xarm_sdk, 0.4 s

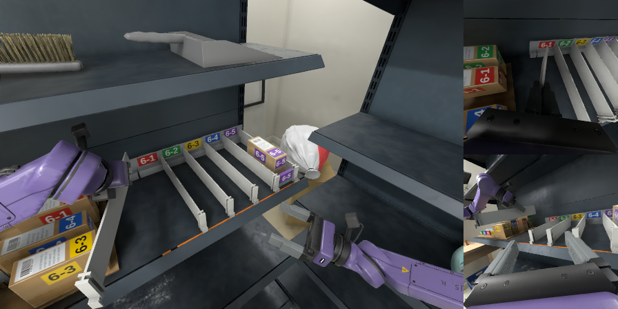R 473 -119 967, 41 90 15, 91 -41 0, 94. L 526 269 1060, 71 13 -69, 21 -98 3, 8. Base. Head 0 34. Camera 139 0 1399, 82 0 -57, 0 -100 0
right.set_servo_cartesian([472.7, -118.9, 967.0, 1.8, -81.3, -116.0])
right.set_gripper_position(846)
left.set_servo_cartesian([526.4, 269.1, 1060.4, 177.8, -46.6, 13.6])
left.set_gripper_position(68)
base.move(0.0, 0.0, 0.0)
head.move(0.0, 34.5)

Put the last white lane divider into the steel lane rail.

right.set_servo_cartesian([472.4, -118.7, 967.1, 1.9, -81.3, -116.1])
right.set_gripper_position(850)
left.set_servo_cartesian([631.2, 280.3, 1002.6, 179.4, -45.2, 31.0])
left.set_gripper_position(0)
